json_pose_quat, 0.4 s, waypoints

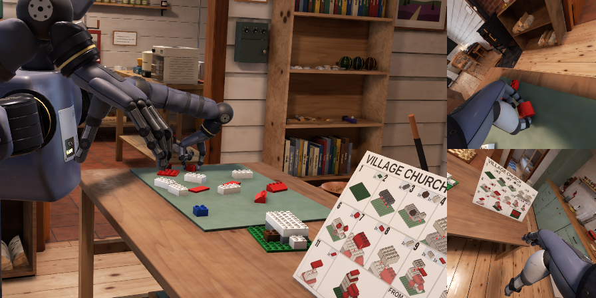R 330 -500 1109, 0 0 -100, 100 0 0, 96, tips 15 -12 123, 21 106 124, 4 106 125, -13 107 122, -28 104 102. L 349 710 824, 0 0 -100, 98 -21 0, 18, tips 15 -22 125, 15 -66 126, 6 -44 74, -10 -40 66, -21 -39 60. Base. Camera 485 -1348 1295, -1 98 -19, 100 2 5
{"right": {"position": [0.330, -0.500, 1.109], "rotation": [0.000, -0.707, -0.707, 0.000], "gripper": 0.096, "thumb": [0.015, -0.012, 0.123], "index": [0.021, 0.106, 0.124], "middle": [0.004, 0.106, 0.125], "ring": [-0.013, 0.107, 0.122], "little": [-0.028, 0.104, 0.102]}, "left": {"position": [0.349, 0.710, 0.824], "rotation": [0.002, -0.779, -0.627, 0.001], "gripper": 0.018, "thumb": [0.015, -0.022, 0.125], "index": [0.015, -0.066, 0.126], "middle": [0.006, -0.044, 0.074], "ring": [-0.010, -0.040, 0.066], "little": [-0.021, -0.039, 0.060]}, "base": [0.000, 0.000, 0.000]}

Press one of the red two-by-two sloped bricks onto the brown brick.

{"right": {"position": [0.330, -0.501, 1.108]}, "left": {"position": [0.349, 0.710, 0.837], "gripper": 0.000, "thumb": [0.020, -0.066, 0.105], "index": [0.023, -0.026, 0.103], "middle": [0.006, -0.044, 0.069], "ring": [-0.010, -0.040, 0.061], "little": [-0.021, -0.039, 0.056]}}
